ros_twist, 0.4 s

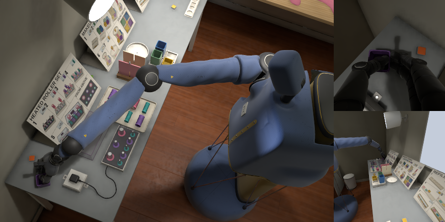R 1073 294 44, 49 19 -85, 37 -93 0, 0, tips 0 -11 177, 15 11 179, -15 11 179. Base. Camera 583 702 1680, -4 -46 -89, -99 -10 10

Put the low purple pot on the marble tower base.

twist: {linear: {x: -0.001, y: -0.001, z: 0.006}, angular: {x: 0.00, y: 0.00, z: 0.00}}
gripper: {position: 0.000}
thumb: {thumb_x: 0.000, thumb_y: 0.044, thumb_z: -0.025}
index: {index_x: 0.000, index_y: -0.027, index_z: -0.016}
middle: {middle_x: 0.000, middle_y: -0.026, middle_z: -0.016}
cmd_vel: {linear: {x: 0.000, y: 0.000}, angular: {z: 0.000}}
